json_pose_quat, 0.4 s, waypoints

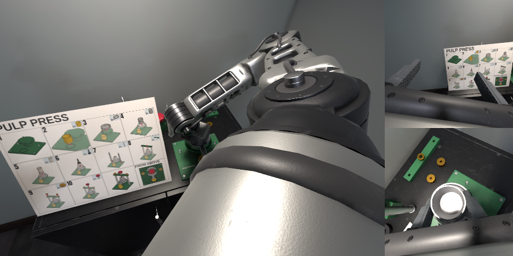R 277 -411 108, 5 -57 -82, -100 -8 0, 57. L 425 150 423, 69 -61 -39, -72 -63 -30, 110. Base. Head -57 47. Camera 83 -67 551, 37 -57 -73, -84 -54 0
{"right": {"position": [0.277, -0.411, 0.108], "rotation": [0.202, 0.701, -0.647, 0.220], "gripper": 0.057}, "left": {"position": [0.425, 0.150, 0.423], "rotation": [0.107, 0.722, -0.416, 0.542], "gripper": 0.110}, "base": [0.000, 0.000, 0.000], "head": [-0.998, 0.819]}

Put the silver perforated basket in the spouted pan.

{"right": {"rotation": [0.201, 0.701, -0.647, 0.220], "gripper": 0.076}}
